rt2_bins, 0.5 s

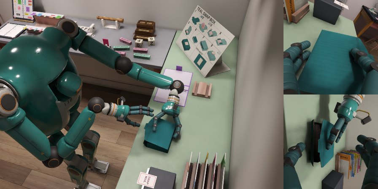R 485 19 108, 80 29 -52, 53 7 85, 110, tips 0 -64 146, 12 63 147, -12 63 147. L 591 12 51, -4 -91 -42, -95 -9 29, 86, tips 0 52 145, 12 -50 147, -12 -52 146. Base. Camera 719 -611 989, -24 64 -73, 95 30 -5

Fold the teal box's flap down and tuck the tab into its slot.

0 127 128 128 128 128 128 33 128 128 128 128 128 128 128 128 128 136 133 138 133 177 156 83 128 128 128 128 128 128 128 128 128 128 128 128
